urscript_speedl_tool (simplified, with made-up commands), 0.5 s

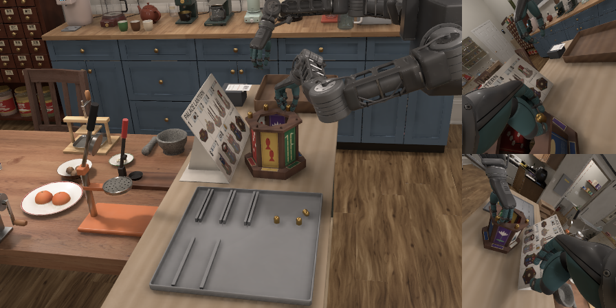R 77 692 1991, 0 100 0, -59 0 -81, 28, tips 15 26 124, 24 68 125, 6 69 125, -10 41 66. L 154 778 1747, 0 100 0, 72 0 -69, 20, tips 15 -29 124, 24 -64 125, 6 -63 125, -10 -42 57. Base. Camera 988, -4 48 88, 100 7 0

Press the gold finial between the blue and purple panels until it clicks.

right: speedl(in_tool([0.000, 0.000, 0.000, 0.00, 0.00, 0.00]), a=5)
right: rq_move(183)
right: set_thumb([0.000, 0.000, 0.000])
right: set_index([0.000, 0.000, 0.000])
right: set_middle([0.000, 0.000, 0.000])
right: set_ring([0.000, 0.000, 0.000])
left: speedl(in_tool([0.000, -0.001, -0.042, 0.00, 0.00, 0.00]), a=5)
left: rq_move(199)
left: set_thumb([0.000, 0.000, 0.000])
left: set_index([0.000, 0.000, 0.000])
left: set_middle([0.000, 0.000, 0.000])
left: set_ring([0.000, 0.003, 0.011])
set_base([0.000, 0.000, 0.000])
